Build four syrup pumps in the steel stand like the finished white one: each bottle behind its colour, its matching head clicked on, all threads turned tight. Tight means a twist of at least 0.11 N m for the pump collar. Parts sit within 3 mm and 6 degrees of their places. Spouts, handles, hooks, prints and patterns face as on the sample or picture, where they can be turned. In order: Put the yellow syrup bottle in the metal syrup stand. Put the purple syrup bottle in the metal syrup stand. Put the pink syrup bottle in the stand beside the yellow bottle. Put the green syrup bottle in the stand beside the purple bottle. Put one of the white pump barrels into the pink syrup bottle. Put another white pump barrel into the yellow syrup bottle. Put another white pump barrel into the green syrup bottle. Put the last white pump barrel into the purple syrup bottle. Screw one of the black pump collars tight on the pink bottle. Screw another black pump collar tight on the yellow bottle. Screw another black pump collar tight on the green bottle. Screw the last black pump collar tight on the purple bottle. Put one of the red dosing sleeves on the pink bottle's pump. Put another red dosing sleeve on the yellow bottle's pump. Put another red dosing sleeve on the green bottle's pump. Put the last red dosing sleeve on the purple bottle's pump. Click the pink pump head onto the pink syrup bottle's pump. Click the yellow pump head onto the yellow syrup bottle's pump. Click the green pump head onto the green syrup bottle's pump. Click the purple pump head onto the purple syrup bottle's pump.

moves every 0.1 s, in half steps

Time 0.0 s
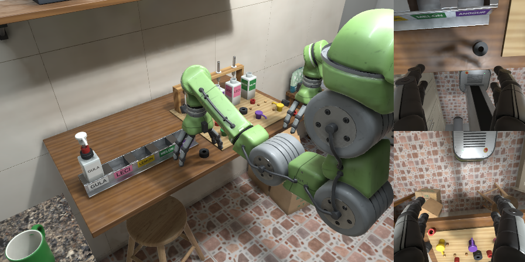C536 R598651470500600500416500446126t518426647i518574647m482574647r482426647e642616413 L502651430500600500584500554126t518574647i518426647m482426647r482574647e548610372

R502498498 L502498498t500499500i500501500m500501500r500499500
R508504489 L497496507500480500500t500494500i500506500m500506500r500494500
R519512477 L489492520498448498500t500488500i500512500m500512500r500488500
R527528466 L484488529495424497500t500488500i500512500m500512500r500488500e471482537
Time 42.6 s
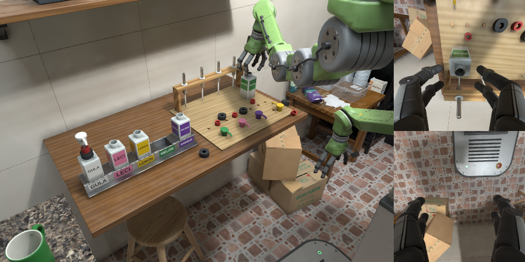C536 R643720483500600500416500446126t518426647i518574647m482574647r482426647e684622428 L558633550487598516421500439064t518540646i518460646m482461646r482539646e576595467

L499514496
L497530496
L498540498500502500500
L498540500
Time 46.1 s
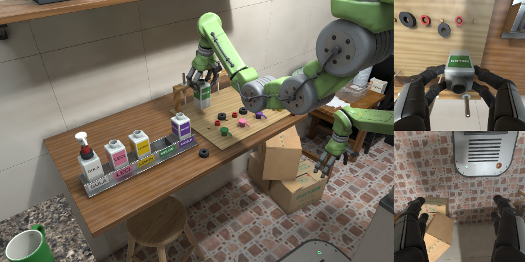C536 R643720483500600500416500446126t518426647i518574647m482574647r482426647e684622428 L502633509487598517420500440045t518531646i518469646m482470646r482531646e550608444

L414494434
L414494434
L415494432
L417494429
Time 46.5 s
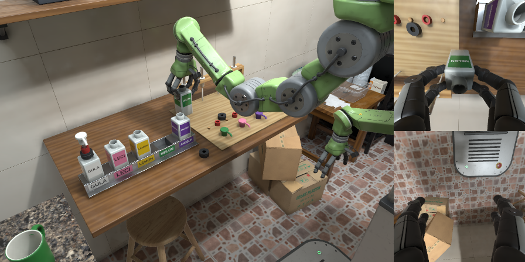C536 R643720483500600500416500446126t518426647i518574647m482574647r482426647e684622428 L484632495488598517420501440045t518531646i518469646m482470646r482531646e541606437

L419492427
L426494424
L434494423
L448494423
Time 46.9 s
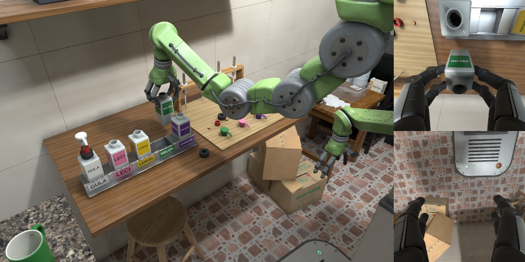C536 R643720483500600500416500446126t518426647i518574647m482574647r482426647e684622428 L467631479488598517420501440045t518531646i518469646m482470646r482531646e533604430

L463494425
L484494430
L505496435
L522498430
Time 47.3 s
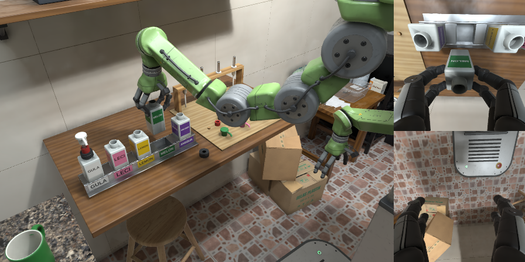C536 R643720483500600500416500446126t518426647i518574647m482574647r482426647e684622428 L463630464487598517420500440045t518531646i518469646m482470646r482531646e531605423

L534500426
L531506439
L522510458
L511508480
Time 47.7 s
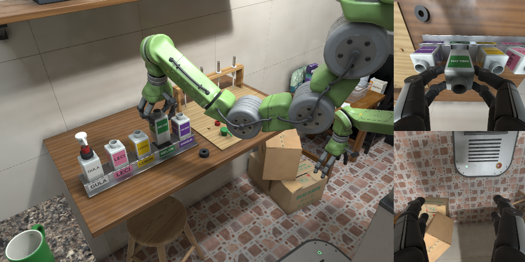C536 R643720483500600500416500446126t518426647i518574647m482574647r482426647e684622428 L468631452487598517420500439045t518531646i518469646m482470646r482531646e537610415

hold
hold
L502498500
hold
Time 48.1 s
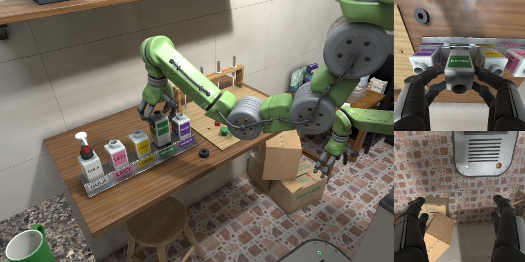C536 R643720483500600500416500446126t518426647i518574647m482574647r482426647e684622428 L468632451487598517420500440045t518531646i518469646m482470646r482531646e538610415

hold
L506496499
L506496499
hold
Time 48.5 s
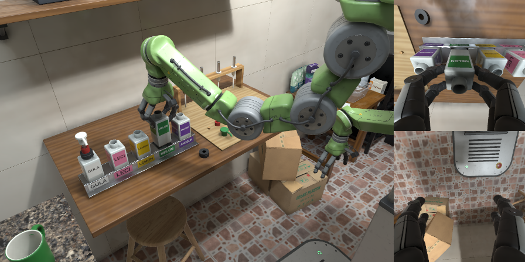C536 R643720483500600500416500446126t518426647i518574647m482574647r482426647e684622428 L469632451487598517420500440045t518531646i518469646m482470646r482531646e538610415

L504498499
hold
hold
L504504501
L504510501
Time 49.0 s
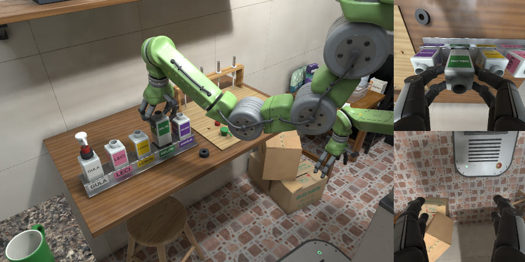C536 R643720483500600500416500446126t518426647i518574647m482574647r482426647e684622428 L469633451487598517420500439045t518531646i518469646m482470646r482531646e538610415

L502516502
L502520500
L502522500
L504524499
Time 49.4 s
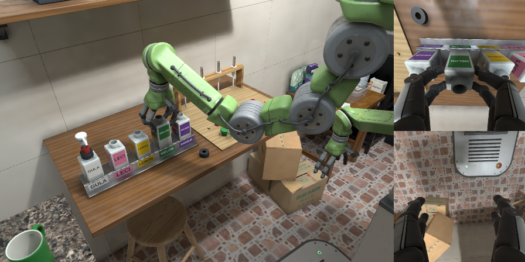C536 R643720483500600500416500446126t518426647i518574647m482574647r482426647e684622428 L469638451487598517420500439045t518531646i518469646m482470646r482531646e539613415

L504524499
L504522499
L502518500
L502512500
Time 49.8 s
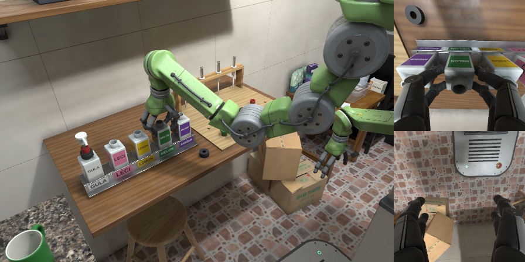C536 R643720483500600500416500446126t518426647i518574647m482574647r482426647e684622428 L469642451487598517420500439045t518531646i518469646m482470646r482531646e540616414

L504506499
Lt500479494i500530490m500530490r500470490
Lt500493499i500511498m500511498r500489498
Lt500501500i500499500m500499500r500501500
Lt500501500i500499500m500499500r500501500
Lt500501500i500498500m500498500r500501500
Lt500502500i500498500m500498500r500501500
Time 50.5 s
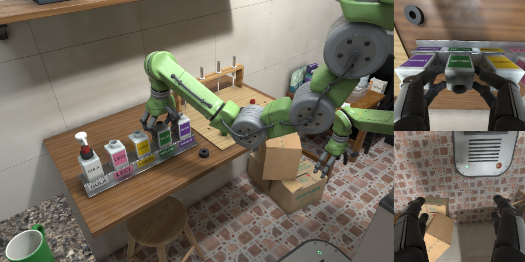C536 R643720483500600500416500446126t518426647i518574647m482574647r482426647e684622428 L469643452487598517420500439052t518534646i518466646m482467646r482534646e540616414

Lr500501500
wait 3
Lt500499500
L502498500
L500498500
hold
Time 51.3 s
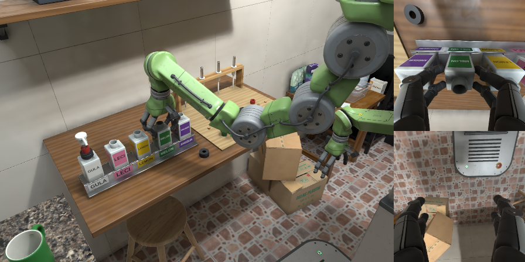C536 R643720483500600500416500446126t518426647i518574647m482574647r482426647e684622428 L469643452487598517420500439052t518534646i518466646m482466646r482535646e540616414

hold
Lt500501500m500499500e513478494
Li500499500e513478494
Lr500501500
hold
L502496500
L502478500
L504456501500498502500t500498500i500502500m500502500r500498500
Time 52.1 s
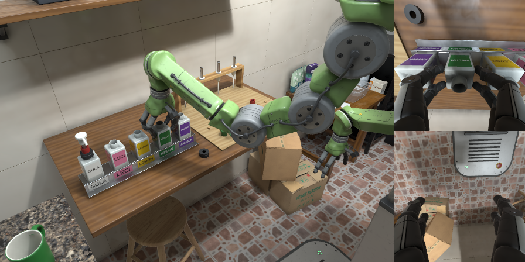C536 R643720483500600500416500446126t518426647i518574647m482574647r482426647e684622428 L469643452487598517420500439054t518535646i518465646m482465646r482535646e540616414

L508440513503498504500t500492500i500508500m500508500r500492500
L513436531507498505500t500488500i500512500m500512500r500489500
Re500502500 L518438556511496508500t500489500i500512500m500511500r500489500e507472519
L524442579514496512500t500496499i500506499m500506499r500494499
